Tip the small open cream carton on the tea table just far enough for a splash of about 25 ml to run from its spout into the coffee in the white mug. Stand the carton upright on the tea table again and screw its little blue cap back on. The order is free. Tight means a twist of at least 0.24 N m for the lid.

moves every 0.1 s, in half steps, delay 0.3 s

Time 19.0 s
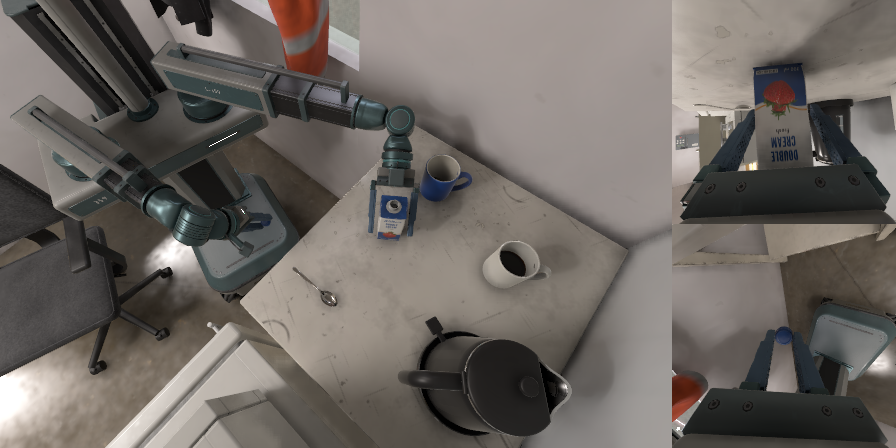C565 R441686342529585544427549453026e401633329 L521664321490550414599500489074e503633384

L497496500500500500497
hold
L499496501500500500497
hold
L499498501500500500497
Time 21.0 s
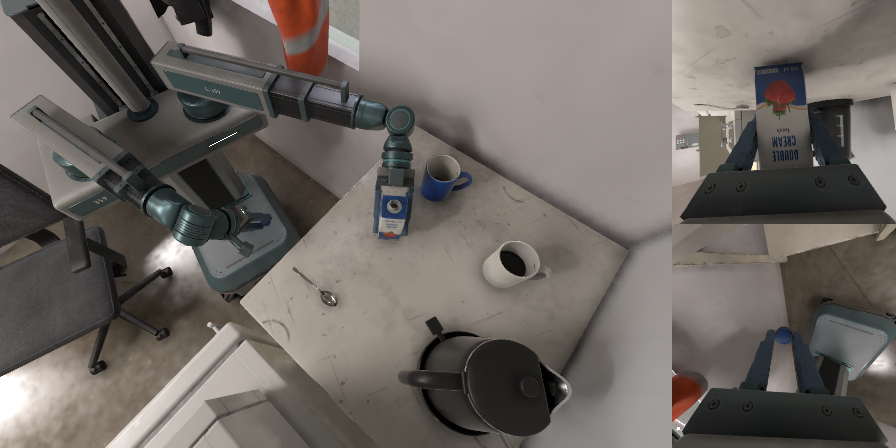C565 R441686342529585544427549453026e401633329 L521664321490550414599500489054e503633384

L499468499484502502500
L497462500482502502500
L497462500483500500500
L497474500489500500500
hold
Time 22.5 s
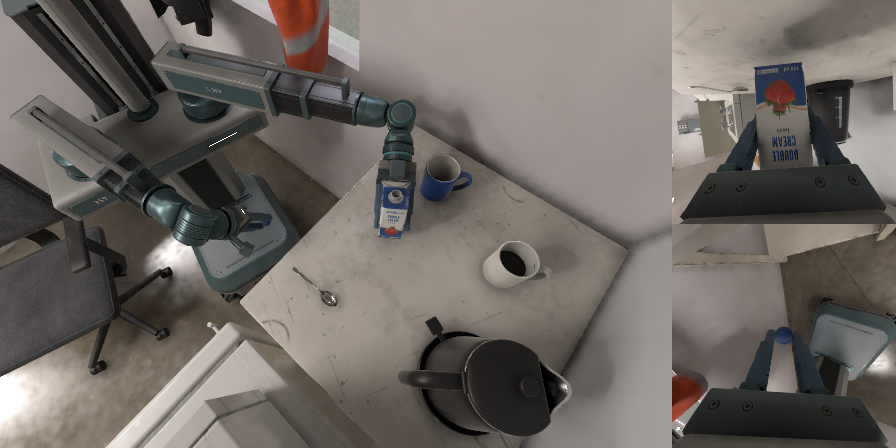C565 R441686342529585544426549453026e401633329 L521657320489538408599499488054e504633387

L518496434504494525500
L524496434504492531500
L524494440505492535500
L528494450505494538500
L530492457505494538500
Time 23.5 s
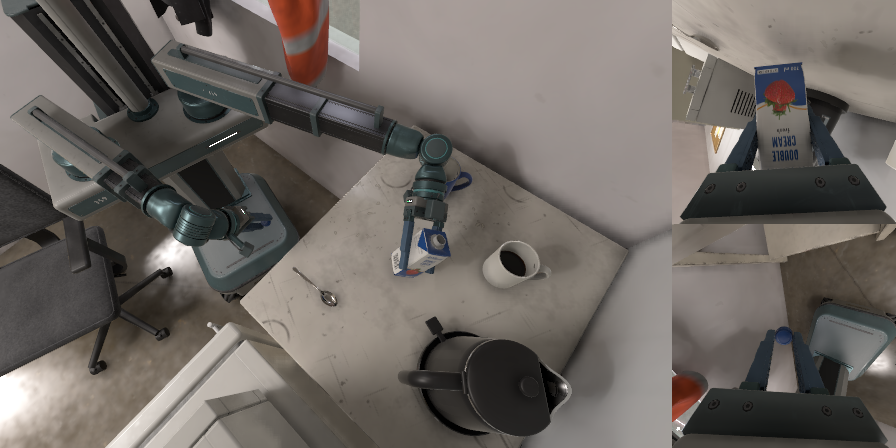C565 R441686342529585544427549453026e401633329 L532656296481537409588547500054e520633365

L546478486501492537500
L551474487500492535500
L552472492498492537500
L549470494497494533500
L544472497495494528500
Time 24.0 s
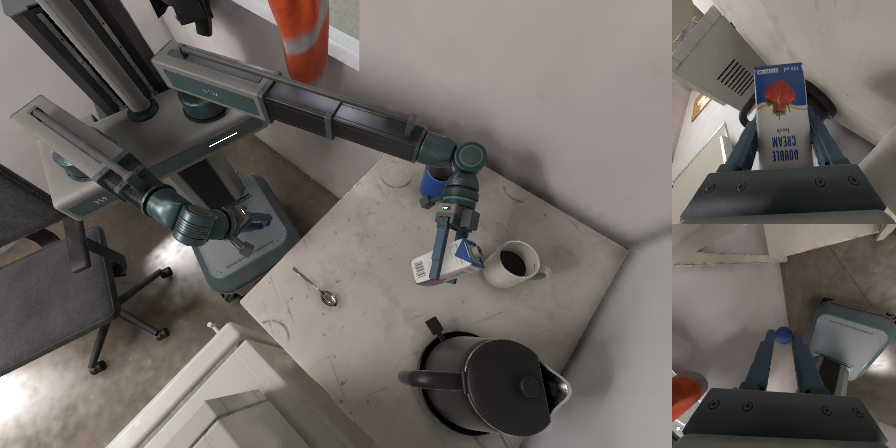C565 R441686342529585544426549453026e401633329 L544652290475530408567574506054e536633359

L531476499496496521500
L523480502496496516500
L511488503
hold
L497496500500500500500
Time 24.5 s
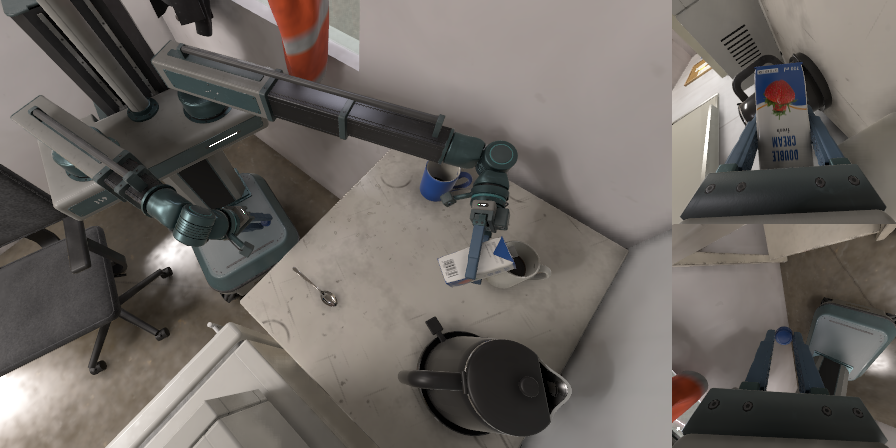C565 R441686342529585544426549453026e401633329 L556646288473521406545589507054e549633358

hold
hold
hold
hold
hold
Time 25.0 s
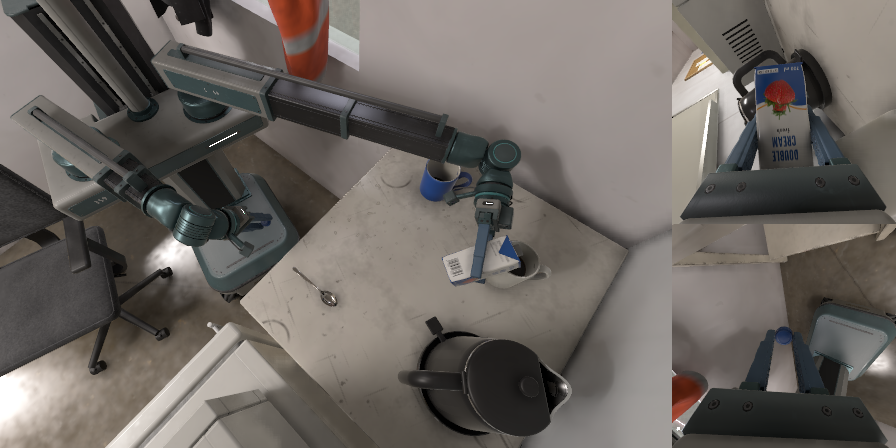C565 R441686342529585544426549453026e401633329 L557646289473520406543590507054e551633358

hold
hold
L496484499499500513500
L494474497498500528500
L494470497498500534500
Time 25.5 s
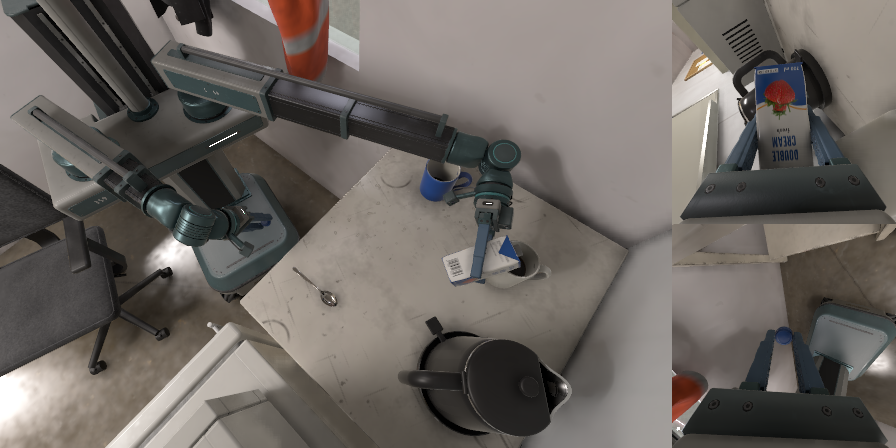C565 R441686342529585544426549453026e401633329 L557646289473520406543590507054e551633358

L494470500498500534500
L494470500498500534500
L496472502498500531500
L497480500499500518500
L497490500499500507500
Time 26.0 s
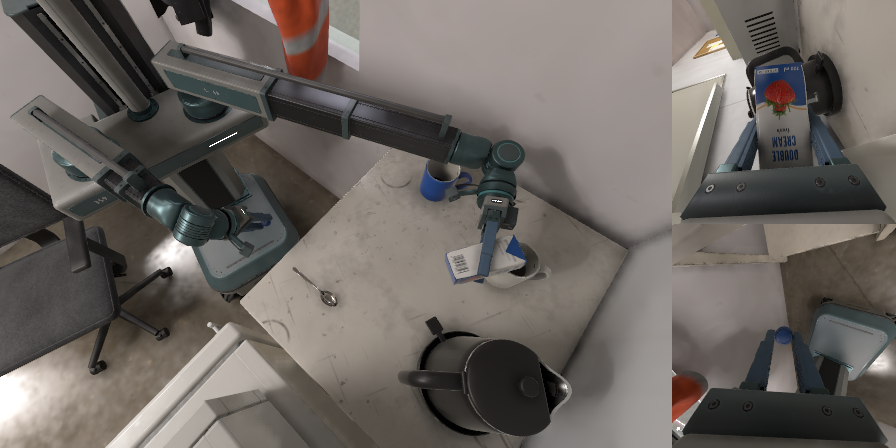C565 R441686342529585544426549453026e401633329 L557640288469511406519598506054e553633358

hold
hold
hold
L496498502500500497500
L497506503500500486500
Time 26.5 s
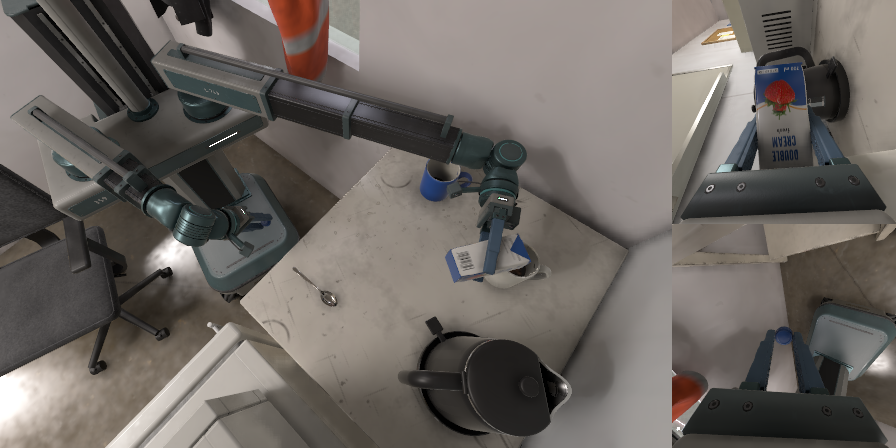C565 R441686342529585544426549453026e401633329 L557638288468507406507600505054e553633358

L499514501501500473500
L499520501501500467500
L500522500502500466500
L500520500502500466500
L500518500501500467500
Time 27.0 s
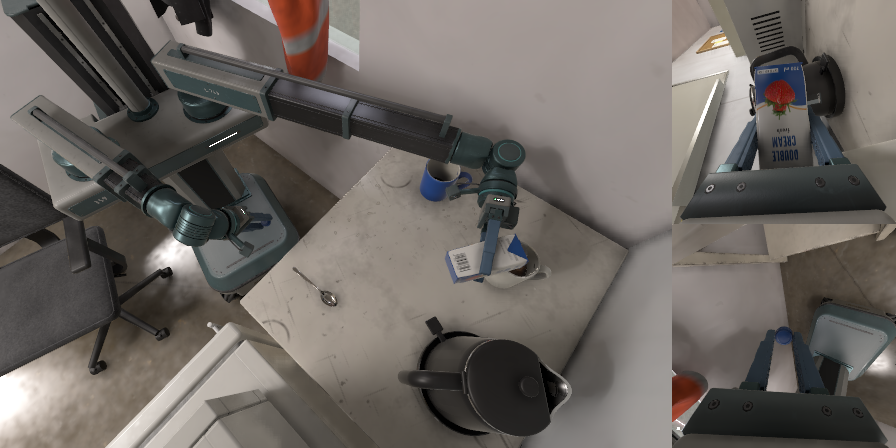C565 R441686342529585544426549453026e401633329 L557640288469511406520598505054e553633358

L497510500501500479500
hold
hold
hold
hold
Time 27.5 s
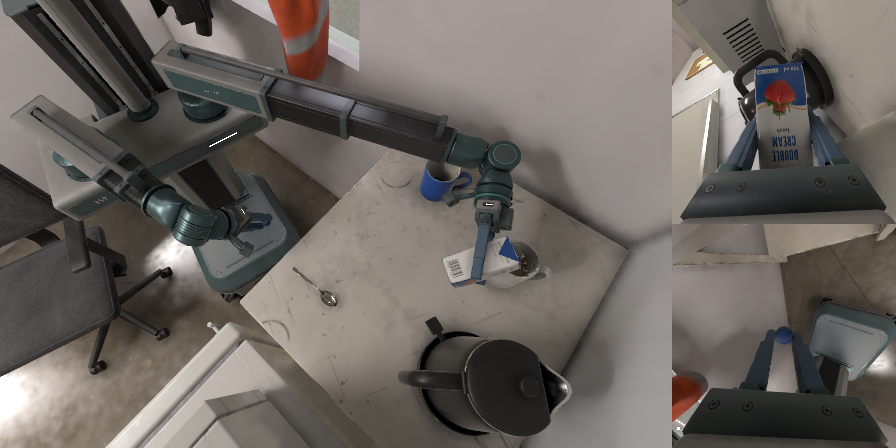C565 R441686342529585544426549453026e401633329 L557645288473519406543590506054e551633358

hold
hold
hold
hold
hold
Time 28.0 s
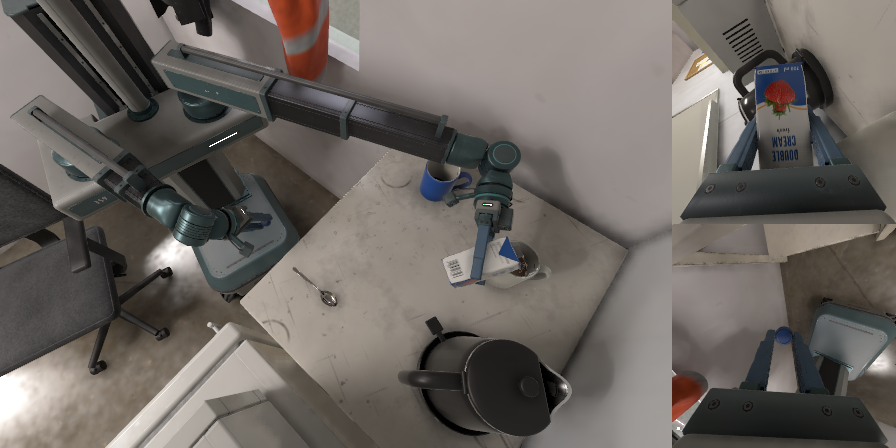C565 R441686342529585544426549453026e401633329 L557645288473520406543590506054e551633358

hold
hold
hold
hold
hold
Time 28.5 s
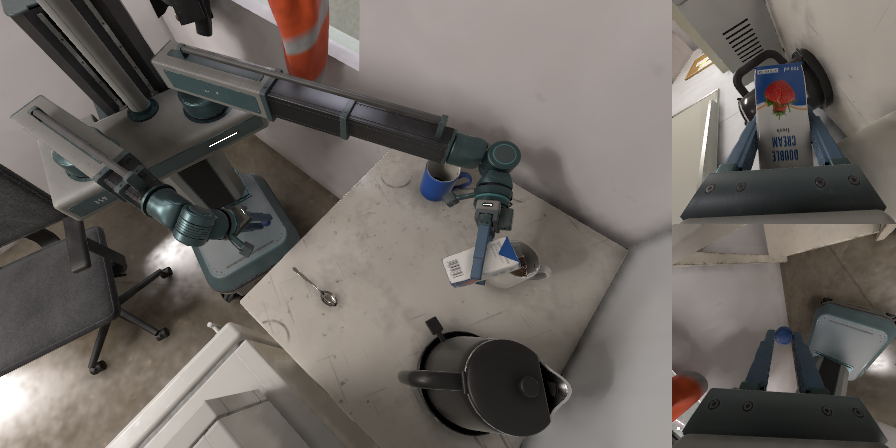C565 R441686342529585544426549453026e401633329 L557645288473520406543590506054e551633358

hold
hold
hold
hold
hold
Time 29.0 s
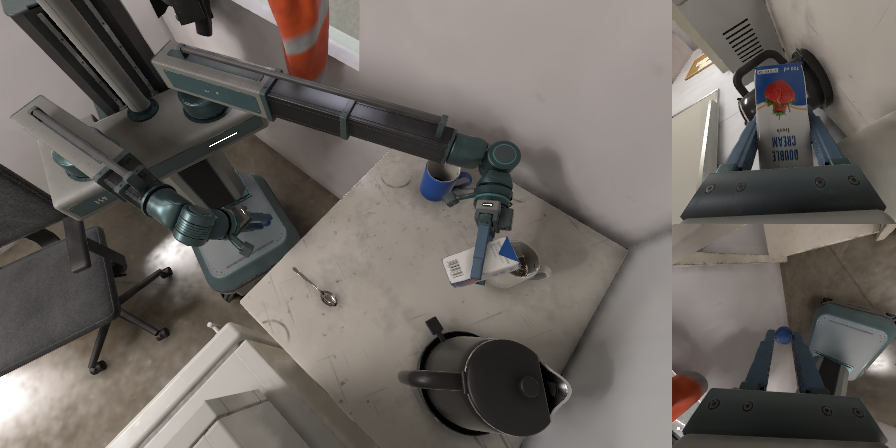C565 R441686342529585544426549453026e401633329 L557645288473520406543590506054e551633358

hold
hold
hold
hold
hold
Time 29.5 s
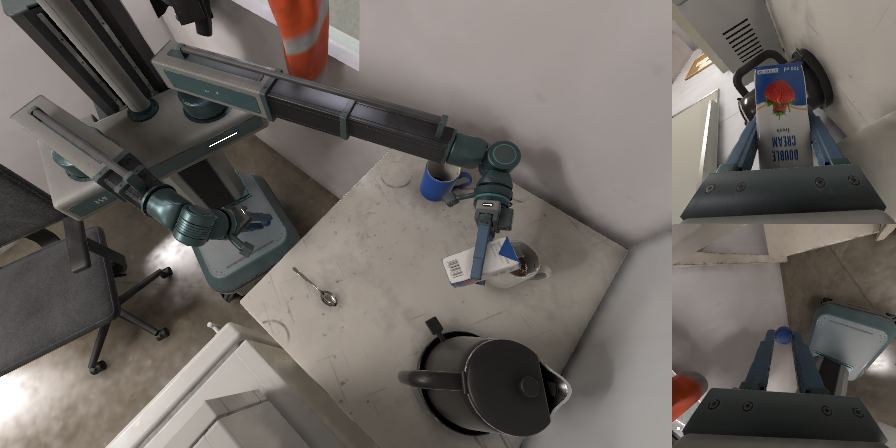C565 R441686342529585544426549453026e401633329 L557645288473520406543590506054e551633358

hold
hold
hold
hold
hold
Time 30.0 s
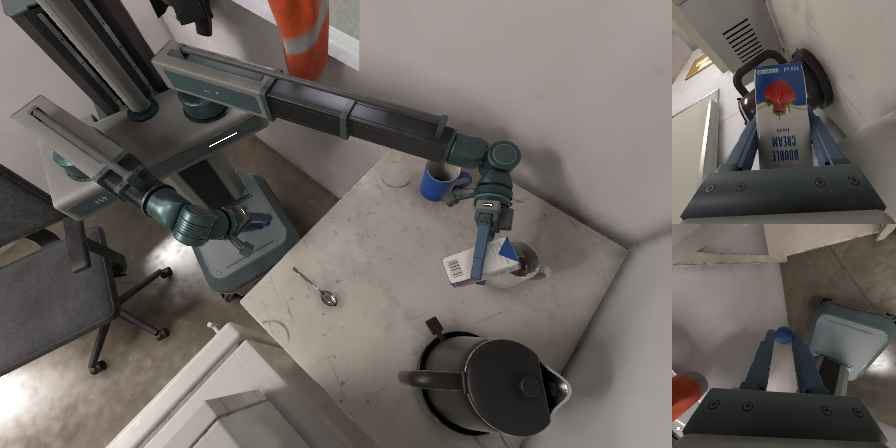C565 R441686342529585544426549453026e401633329 L557645288473520406543590506054e551633358

hold
hold
hold
hold
R497496500
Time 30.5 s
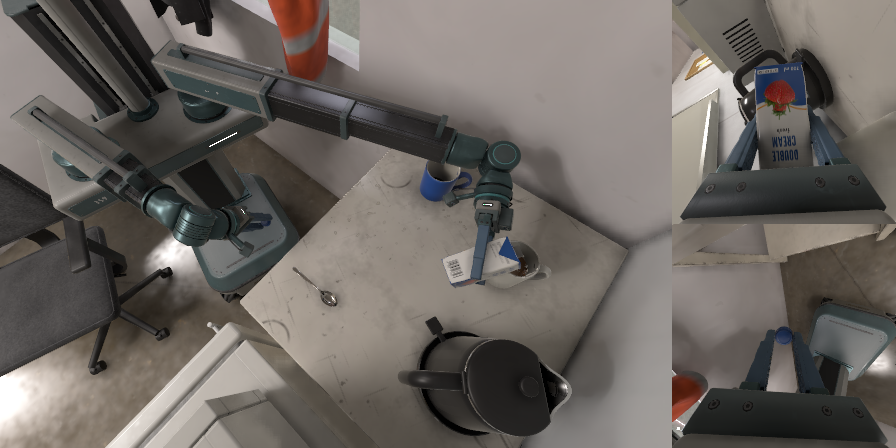C565 R441686342529585544426549453026e401633329 L557645288473520406543590506054e551633358

R497488500e500492497 L496488502e500492500
R497476500e501480499 L496476502e500480500
R499462501e500466500 L497460500e501466499
R499450501e500458497 L499448501e503458500
R497440500e497454494 L499438501e501454501
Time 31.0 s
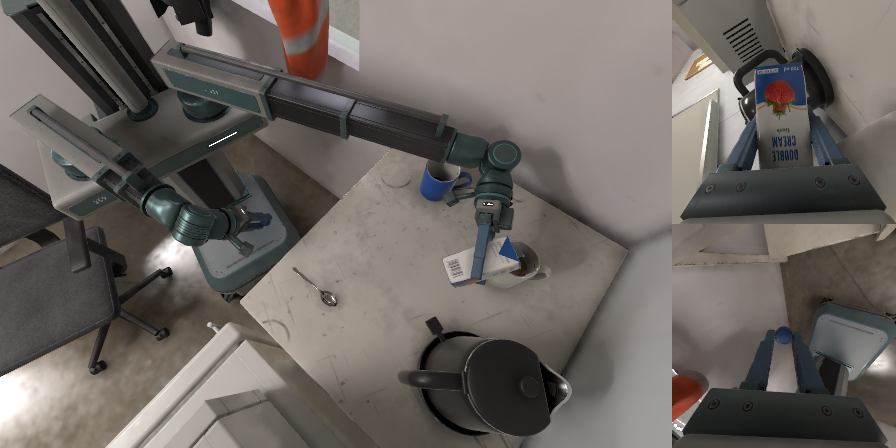C565 R441685342529585544427549453026e401632329 L557644288473520406543590506054e551632358

R497438500e496454493 L496438502e501454501
R497440500e497456494 L497442500e500456500
R499444501e499456499 L497446500e500456500
R499444501e500454500 L497446500e500454500
R499444501e499454499 L496444502e500454500
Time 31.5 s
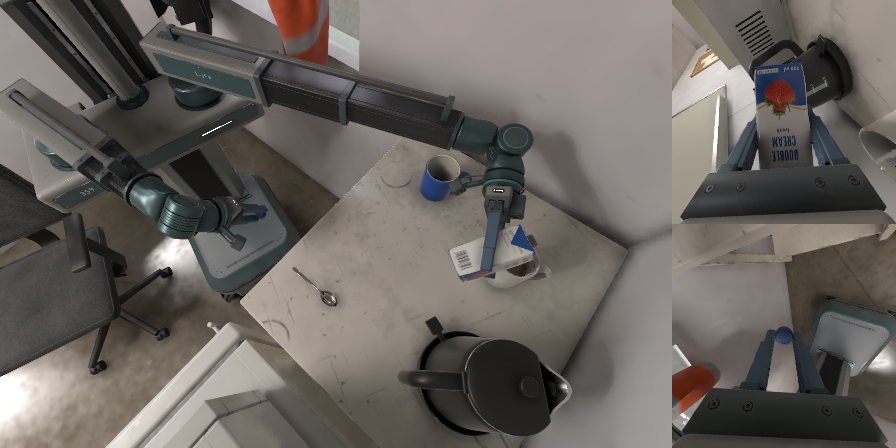C565 R441673342530584545427550454026e400621328 L557632288473518405543590505054e551621358

R497442500e499454499 L496444502e500454500
R496442502e499454499 L496444502e500454500
R496442502e499456499 L497444500e503456500
R499446501e500456500 L499446501e501456499
R499452501e503456503 L499454501e501456499
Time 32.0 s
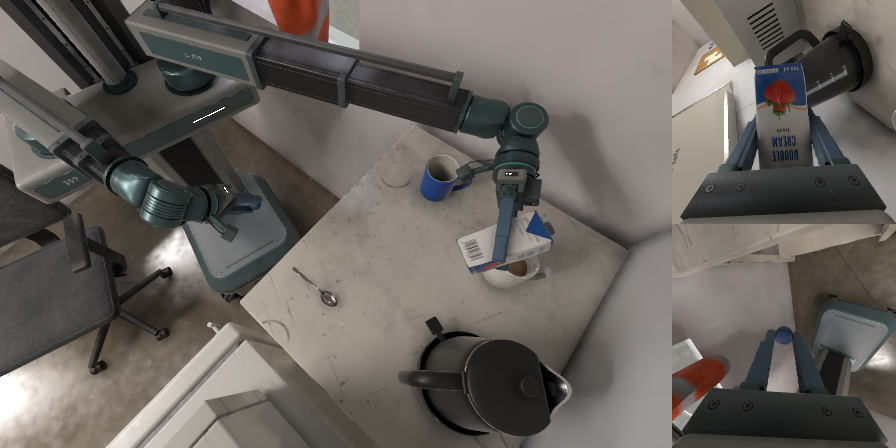C565 R441660342530584545427550454026e400609328 L557619288473518405543590505054e551609358

R497466500e504464504 L496468502e501464499
R497482500 L496482502
L497494500
hold
hold
